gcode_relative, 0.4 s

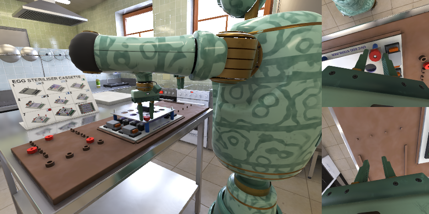R 519 -336 164, 0 0 -100, 0 100 0, 34. L 409 149 103, 0 0 -100, 47 88 0, 37. Base. Camera -41 636 323, 58 -77 -26, -80 -60 -3

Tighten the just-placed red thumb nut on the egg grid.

T2 G91 G1 X-0.8 Y0.1 Z0.5 A-0.1 B0.1 C-47.9 S19.6
